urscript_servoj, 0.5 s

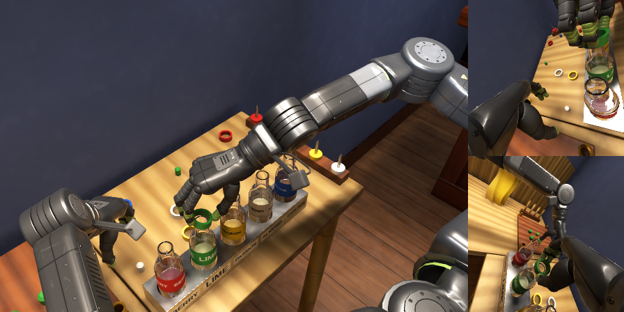R joints 106 -9 -91 82 -101 38 -150, 390 310 188, 9 28 -96, 28 91 29, 31, tips 15 23 125, 24 69 125, 6 69 125, -10 43 56, -22 42 51. L joints 95 81 -85 88 112 -67 -38, 470 447 121, 0 0 -100, -74 67 0, 67, tips 15 -6 124, 23 -87 126, 7 -88 126, -10 -40 66, -21 -39 59. Torso joints 262. Base. Camera -27 530 775, 60 -41 -69, -56 -83 0
servoj([1.8544, -0.1613, -1.5934, 1.4305, -1.7693, 0.6651, -2.6158]) # right
rq_move(172) # right
set_thumb([0.015, 0.023, 0.125]) # right
set_index([0.024, 0.069, 0.125]) # right
set_middle([0.006, 0.069, 0.125]) # right
set_ring([-0.010, 0.043, 0.056]) # right
set_little([-0.022, 0.042, 0.051]) # right
servoj([1.6594, 1.4106, -1.4764, 1.5394, 1.9504, -1.1614, -0.6653]) # left
rq_move(77) # left
set_thumb([0.015, -0.006, 0.124]) # left
set_index([0.023, -0.087, 0.126]) # left
set_middle([0.007, -0.088, 0.126]) # left
set_ring([-0.010, -0.040, 0.066]) # left
set_little([-0.021, -0.039, 0.059]) # left
set_torso([0.262])
set_base([0.000, 0.000, 0.0000])

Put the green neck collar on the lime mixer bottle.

servoj([1.8651, -0.2349, -1.5835, 1.3085, -1.6204, 0.7848, -2.7527]) # right
rq_move(213) # right
set_thumb([0.015, 0.035, 0.122]) # right
set_index([0.023, 0.062, 0.124]) # right
set_middle([0.007, 0.065, 0.124]) # right
set_little([-0.021, 0.042, 0.051]) # right
rq_move(76) # left
set_thumb([0.015, -0.005, 0.124]) # left
set_ring([-0.010, -0.040, 0.065]) # left
set_base([0.000, 0.000, -0.0002])
